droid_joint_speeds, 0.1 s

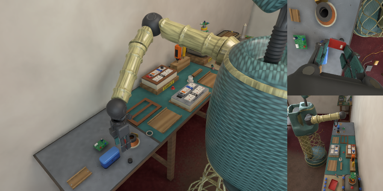R joints 101 15 63 115 -90 -65 33, 557 107 124, 1 -1 -100, -90 43 -1, 45. Torso joints 717. Camera 124 647 933, 38 -70 -61, -89 -44 -6

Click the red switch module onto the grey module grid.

[0.09, 0.46, -0.17, 0.40, -0.17, 0.06, -0.18, 0.69, -0.003]
